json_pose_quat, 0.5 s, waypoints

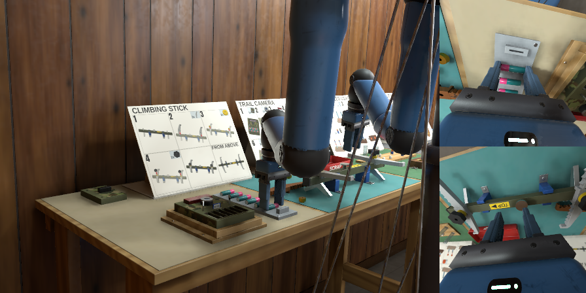R 377 -425 965, 15 -10 -98, 2 99 -10, 42. L 366 -13 849, 1 0 -100, 2 100 0, 50. Base. Camera -431 922 1226, 72 -67 -18, -67 -74 2
{"right": {"position": [0.377, -0.425, 0.965], "rotation": [0.074, 0.005, 0.996, -0.051], "gripper": 0.042}, "left": {"position": [0.366, -0.013, 0.849], "rotation": [0.003, 0.010, 1.000, -0.002], "gripper": 0.050}, "base": [0.000, 0.000, 0.000]}

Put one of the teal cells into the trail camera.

{"left": {"position": [0.366, -0.002, 0.904], "rotation": [0.001, -0.058, 0.998, -0.002], "gripper": 0.046}}
